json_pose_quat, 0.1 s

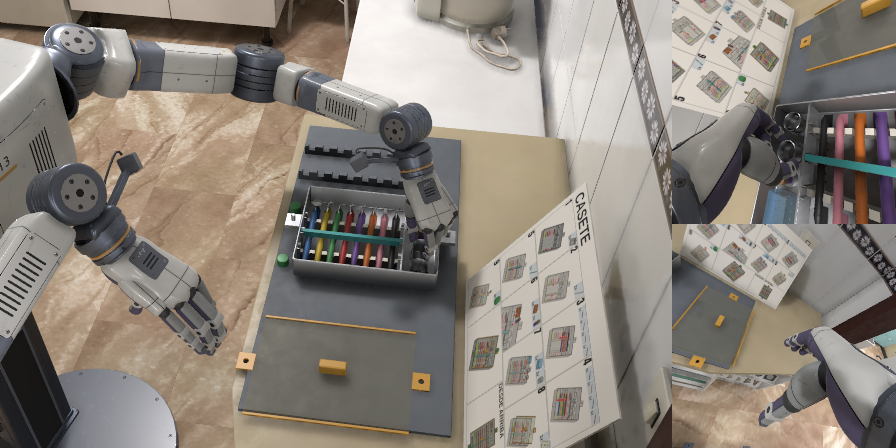R 450 -150 268, 0 0 -100, 100 0 0, 96, tips 15 -12 123, 21 106 124, 4 106 125, -13 107 122, -28 104 102. L 675 300 45, 0 4 -100, -73 69 3, 16, tips 15 -24 124, 15 -66 125, 7 -45 63, -10 -42 56, -22 -42 51. Base. Camera 840 -688 1078, -22 67 -71, 94 33 2
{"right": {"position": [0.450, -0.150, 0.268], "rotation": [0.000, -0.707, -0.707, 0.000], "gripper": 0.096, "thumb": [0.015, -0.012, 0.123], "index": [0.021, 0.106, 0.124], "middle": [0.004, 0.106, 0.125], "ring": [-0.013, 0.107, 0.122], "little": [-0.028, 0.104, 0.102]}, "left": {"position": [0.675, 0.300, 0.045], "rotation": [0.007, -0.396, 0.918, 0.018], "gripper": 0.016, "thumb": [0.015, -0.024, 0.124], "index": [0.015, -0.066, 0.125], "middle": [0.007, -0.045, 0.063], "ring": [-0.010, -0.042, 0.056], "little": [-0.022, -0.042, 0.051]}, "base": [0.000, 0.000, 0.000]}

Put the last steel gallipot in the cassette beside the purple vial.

{"left": {"position": [0.675, 0.299, 0.046], "gripper": 0.019, "thumb": [0.015, -0.022, 0.124], "index": [0.015, -0.068, 0.125], "middle": [0.007, -0.044, 0.063], "ring": [-0.011, -0.042, 0.057], "little": [-0.021, -0.041, 0.052]}}
